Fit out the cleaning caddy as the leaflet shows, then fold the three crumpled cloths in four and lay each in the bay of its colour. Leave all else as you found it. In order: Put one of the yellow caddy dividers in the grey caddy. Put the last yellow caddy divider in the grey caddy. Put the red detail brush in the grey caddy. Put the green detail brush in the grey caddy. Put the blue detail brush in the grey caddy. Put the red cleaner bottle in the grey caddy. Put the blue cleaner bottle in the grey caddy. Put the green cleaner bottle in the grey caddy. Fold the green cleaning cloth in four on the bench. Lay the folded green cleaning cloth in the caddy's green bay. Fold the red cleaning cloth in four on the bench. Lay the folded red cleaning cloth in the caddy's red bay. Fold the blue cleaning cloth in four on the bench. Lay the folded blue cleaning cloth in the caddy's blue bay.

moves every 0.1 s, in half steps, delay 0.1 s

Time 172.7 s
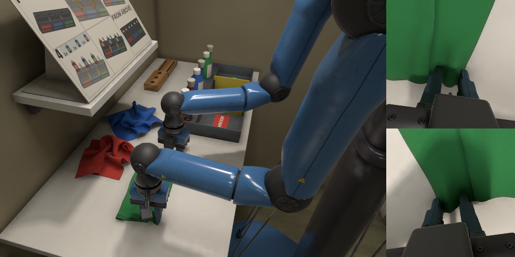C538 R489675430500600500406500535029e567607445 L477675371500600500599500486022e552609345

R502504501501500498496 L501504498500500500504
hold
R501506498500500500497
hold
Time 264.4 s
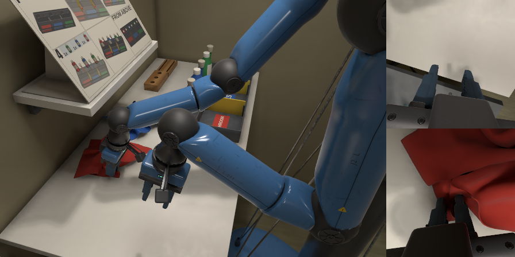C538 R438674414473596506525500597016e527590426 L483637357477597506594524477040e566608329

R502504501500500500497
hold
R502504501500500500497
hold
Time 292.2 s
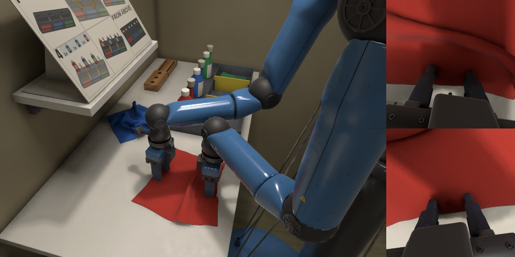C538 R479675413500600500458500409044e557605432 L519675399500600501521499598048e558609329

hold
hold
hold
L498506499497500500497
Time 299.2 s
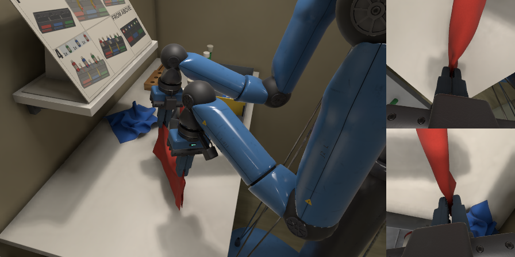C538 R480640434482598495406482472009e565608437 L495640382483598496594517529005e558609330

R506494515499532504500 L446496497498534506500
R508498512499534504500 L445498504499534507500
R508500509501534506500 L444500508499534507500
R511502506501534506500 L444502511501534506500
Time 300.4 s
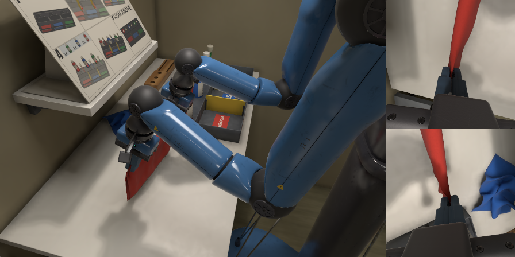C538 R485640439475596511412473538004e575609437 L463640387475596511588527462005e543608341

hold
R502500501
R502500501500500500496
R500500500
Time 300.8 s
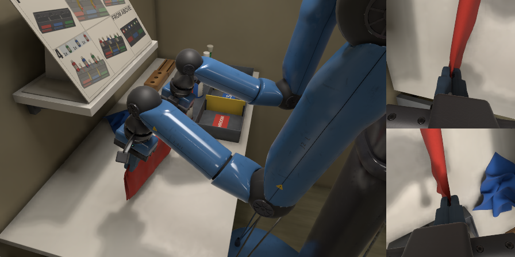C538 R485640439474596511412472539003e576609437 L462640387475596511588528461005e542608341

hold
hold
hold
hold
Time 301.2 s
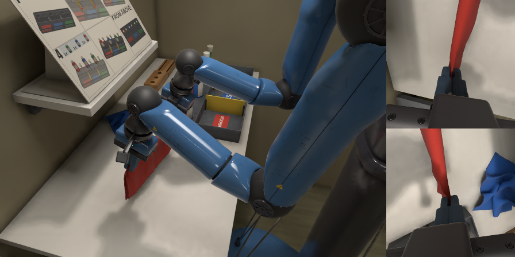C538 R485640439474596511412472539003e576609437 L462640387475596511588528461005e542608341

hold
hold
hold
R504502498 L504502498
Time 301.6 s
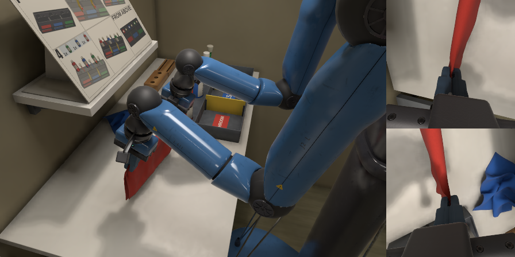C538 R485640439474596511412472539003e576609437 L462640387475596511588528461005e542608341

R510506498 L508504496
R515510494 L516508493500500503500
R523514491502500501500 L522514489
R529520487 L529520487500500503500
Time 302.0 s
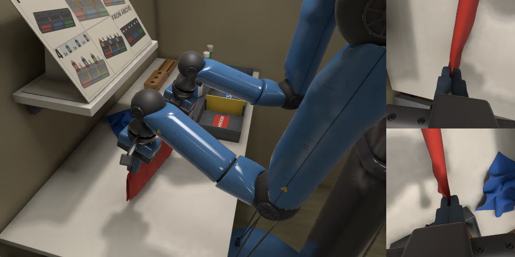C538 R487642438474596511412472539003e578609437 L465642386474596512588528461005e544608340

R533524486502500504500 L533526486502500504500
R536530485503500505500 L534530484503500505500
R536536485502500507500 L534534484503500505500
R536540485502500507500 L534540484504500508500
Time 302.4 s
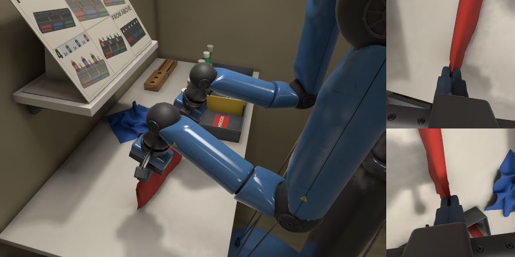C538 R495648435471595513413469539003e587609438 L472648383471595513587532461005e553609334

R536540485504500508500 L534542484502500510500
R536542485504500511500 L535542483502500510500
R536542485504500511500 L537540484505500509500
R537542484504500511500 L537540484507500511500
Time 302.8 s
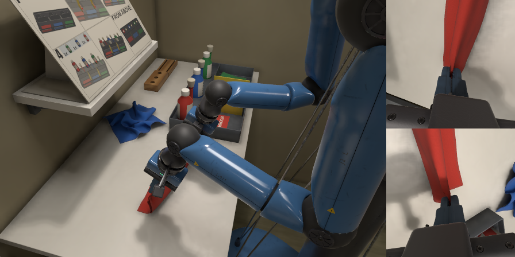C538 R502657431465592516416462538003e599607442 L479657380465592515584538462005e564609327

R537540484505500512500 L534540484505500512500
R536538485505500512500 L534540484504502511500
R534536487505500509500 L536538485504502511500
R531534487504500508500 L533532486505500509500
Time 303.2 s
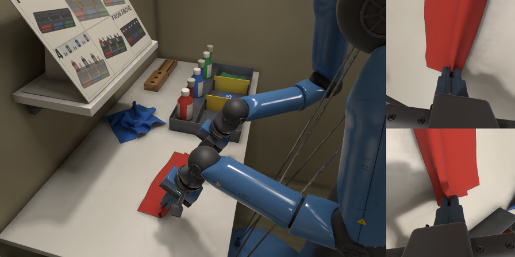C538 R510666428457588519420453536003e607605448 L487666376458589519581547463005e575606319

R529528487504500508500 L530528486504500508500
R526522490503500505500 L525522489502500507500
R519516493502500504500 L519516490502500504500
R514510493500500503500 L512510495
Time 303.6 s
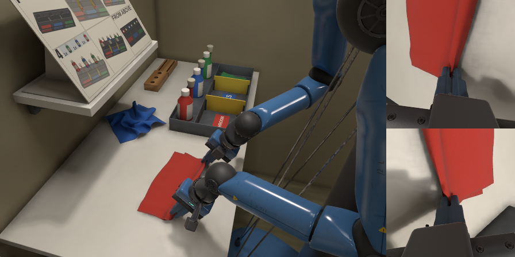C538 R516672425453585522422448535003e609603455 L493672374453585521578552465005e581603313

R508506496 L508506496500500503500
R506504499
L501502498
hold
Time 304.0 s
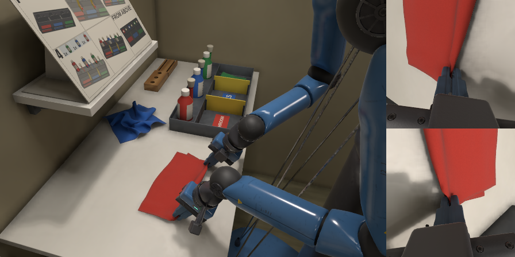C538 R518673424452585521423447535003e609603457 L494673373451585522577553465005e582602311

hold
R500500500500500500510 L500500500501498498504
R500500500500500500507
L498498499500500500500
hold
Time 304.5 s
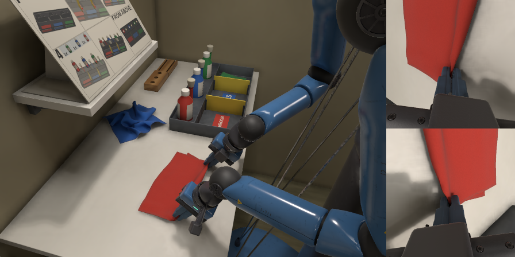C538 R518673424452585521423447535012e609603457 L495673373452585522578553466008e582602311

R500498500500500500497
hold
R500498500500500500507 L500500500500500500507
hold
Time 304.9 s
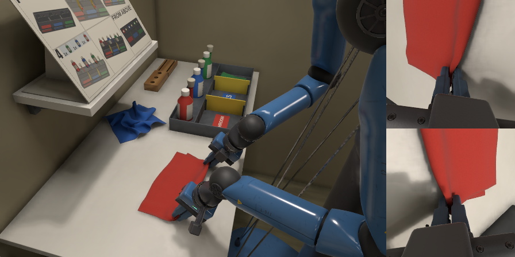C538 R518673425452585521423447535009e609603457 L494673373452585522577553465008e583602311

L502498501
hold
hold
hold
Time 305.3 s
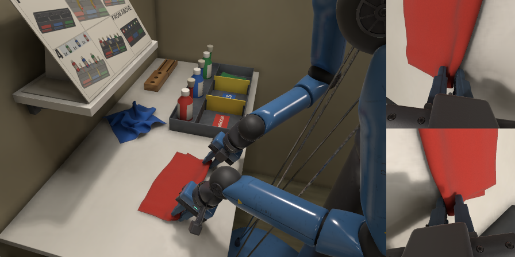C538 R518673425452585521423447535016e609603457 L495673373452585522577553465015e582602311

R500498500500500500506 L500500500500500500507
L500498500
R500498500500500500504 L501496498500500500510
R501494498 L503494497
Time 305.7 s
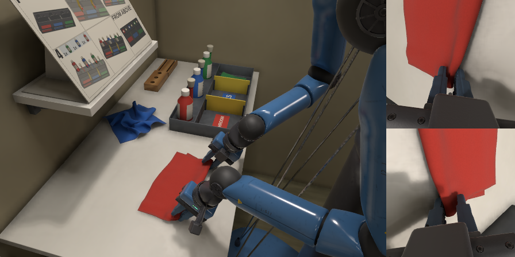C538 R518672425452585521423447535026e609603457 L495672373452585522577553465015e582602311

R505492497501500498503 L504492498498500499514
R509486495498500496500 L508488496498500496500
R512480495497500495509 L512480495498500493508
R514472496496500489500 L515472494496500489500
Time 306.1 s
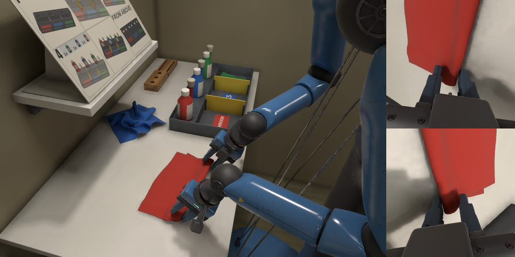C538 R519670424454586521422449535036e609602458 L496670372454586521579551465036e583602310

R512466495493500484507 L512466495492500485507
R503462497491500480500 L504462498490500481500
R494462501491498477503 L496460502491498477503
R482462506489494475500 L492462504490494474500
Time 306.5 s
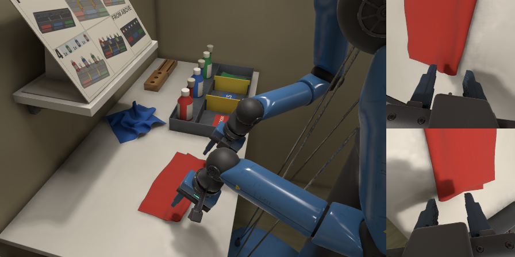C538 R521662423465592516416462538048e610603455 L498663371464592516584539463047e582603312

R471466510491490477503 L491466505492490475503
R459472512493484481500 L491472508494484479500
R452476514493478484503 L492476509497480482503
R446480515494474485500 L494480508498476483500
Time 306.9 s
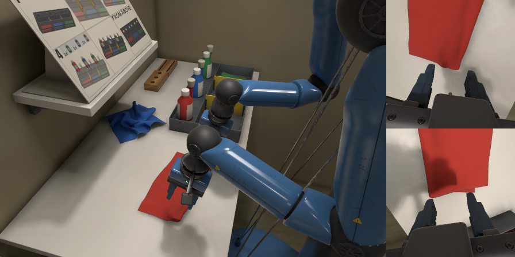C538 R514655425479598506407478531054e604606445 L496655372479597509593522469053e574606320

R445482516495474488500 L495482506499474486500
R448484516496476489500 L495486506499476486500
R457486514496480492500 L495488506499480489500
R470490509498486493500 L496490505501486493500
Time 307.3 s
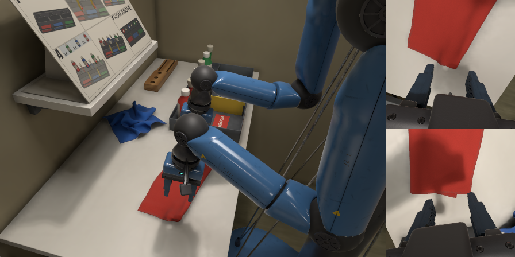C538 R502652429488599499402488513054e589609438 L495652374489599505598512487053e567608325

R482494506498490496500 L499492504501492496500
R492496504 L502496501500496497500
hold
hold
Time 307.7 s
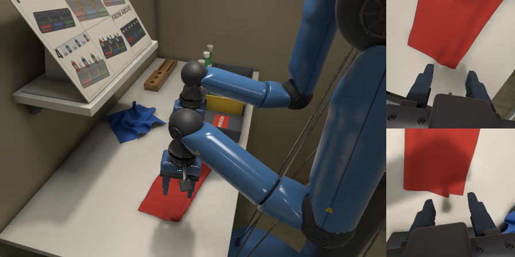C538 R499651430491600497401491507054e582609437 L495651375492600505599509493053e564609327

hold
R499504502501502498497 L493504502498502499497
R497510503500506497500 L485512503498504499500
R496520505500512497500 L474520507498508499500
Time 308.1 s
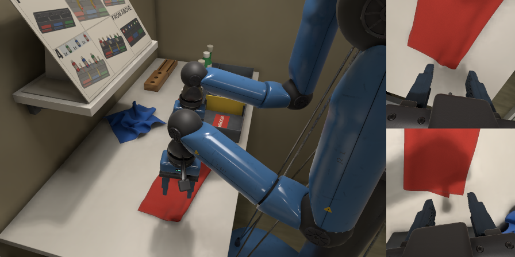C538 R499651430491600498401492508054e582609437 L494651375492600504599508492053e563609328

R494528508501516496500 L464526509498512496497
R494534511501520493497 L456534513497516495500
R493540512501524493500 L450540513497518495497
R491542511502522494497 L449540515497518495500
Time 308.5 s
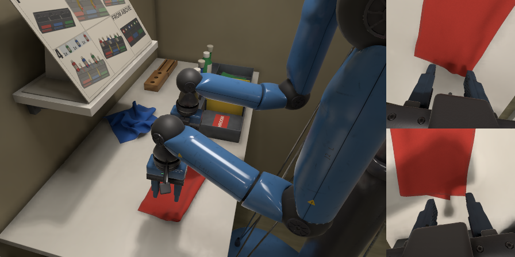C538 R498658432496600499402496522048e580609437 L486658377496600502598504481045e556609332

R492540509502520494500 L451540512497516495497
R494540508501516496497 L460540511497512497500
R495540506500512497500 L468538507498508499497
R495536503501506498497 L478536505
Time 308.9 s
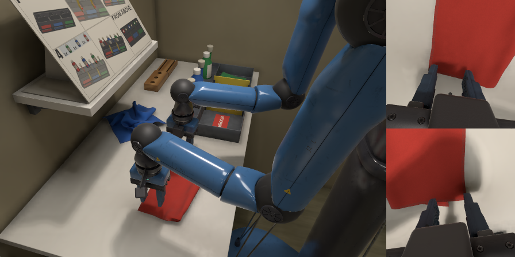C538 R496667434500600500406500535042e576609437 L476668380500600500596500471039e546608339

R496532502500502500500 L486532504500502500497
R497526500500500500497 L493526502
R500520500 L497520500
R500512500 L500512500
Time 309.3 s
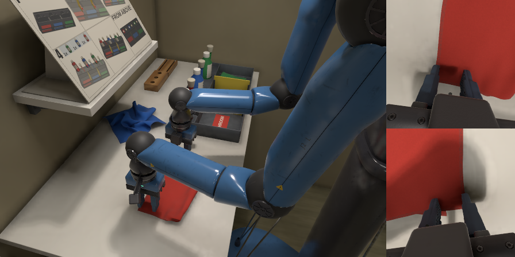C538 R495674434500600500407500537036e574609437 L473674380500600500595500469036e542608341

R500508500 L500506500
hold
hold
R500506500498500496497 L500506500500500497497
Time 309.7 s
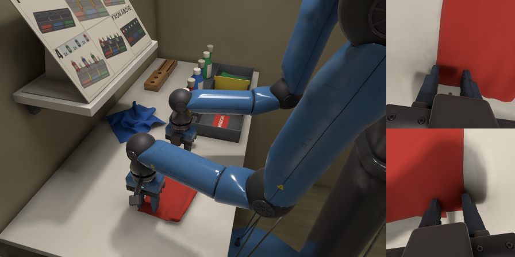C538 R495675434500600500407500537036e574609437 L473675380500600500595500469036e541608341

R500504500498500493500 L500506500498500493500
hold
hold
hold
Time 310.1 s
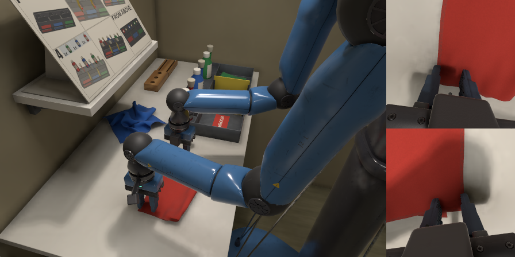C538 R495675434503600499407503537033e572609437 L472675380503600499595497470033e540607342

L503506500
hold
hold
R502504501500500500497 L503506500500500500497
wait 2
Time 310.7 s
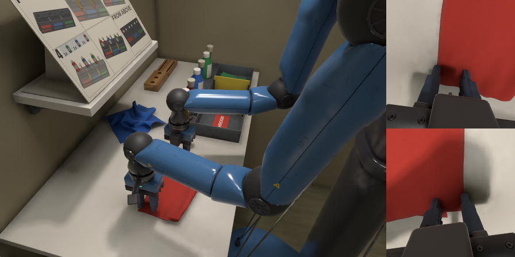C538 R495675434503600499407503537033e572609437 L472675380502600499595498470033e540607342

R500504500500500500497
L503506500500500497497
R500504500500500500497 L503506500500500497497
hold
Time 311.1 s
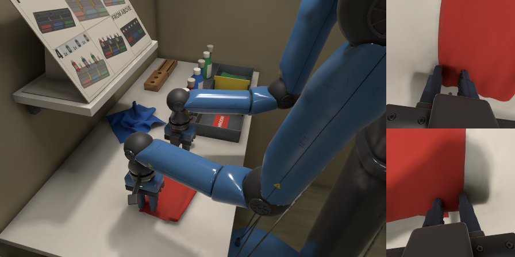C538 R495675434503600499407503537028e572609437 L473675380503600499595497470028e540607342

L501506498500500500497
hold
hold
R502504501500500500497 L501506498501500498497
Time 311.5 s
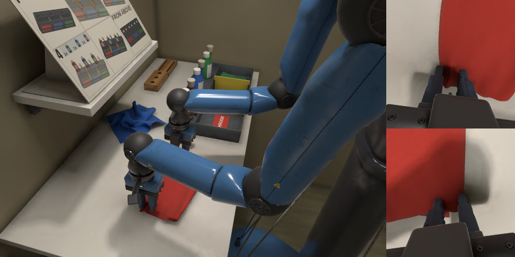C538 R495675434503600499407503537025e572609437 L473675380502600499595497469025e540607342

hold
R502504501501500498497 L501506498498500499497
hold
R499504502500500500500
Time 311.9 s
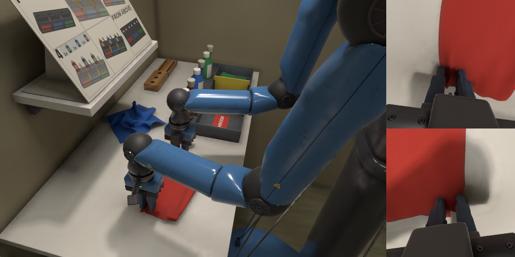C538 R495675434503600499407503537020e572609437 L473675380503600500595497469020e540607342

R499504502500500500497 L501506498500500500497
hold
R502504501500500500497 L501506498500500500497
hold
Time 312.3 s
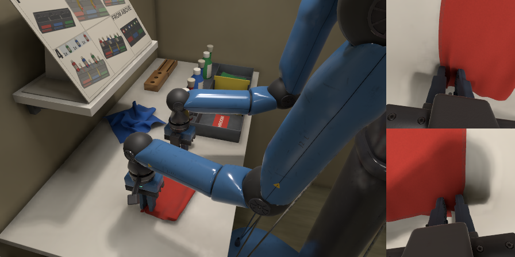C538 R495675434503600499407503536017e572609437 L473675380503600499595497469018e540607342

hold
R500504503501500498497 L500506500500500500497
hold
R500504500502500501497 L501506498500500500497
